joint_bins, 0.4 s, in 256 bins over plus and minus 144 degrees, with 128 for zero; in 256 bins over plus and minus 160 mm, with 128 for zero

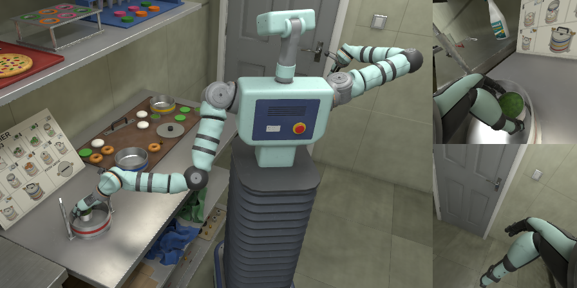R joints 103 103 -105 123 -133 63 -98, 456 -384 1169, 22 27 -94, 77 -63 0, 81, tips 13 -10 103, 18 89 104, 3 90 105. L joints -37 14 79 86 43 -61 72, -170 736 900, 31 26 -91, 63 -78 0, 39, tips 12 -4 105, 13 -75 105, 6 -37 62. Torso joints 360. Base. Camera -1141 365 1884, 81 -9 -57, -9 -100 4

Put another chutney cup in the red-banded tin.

128 128 128 128 128 128 128 255 128 128 128 128 128 128 128 128 128 124 129 130 136 134 118 133 143 128 131 128 128 125 128 128 128 128 128 128 128 128
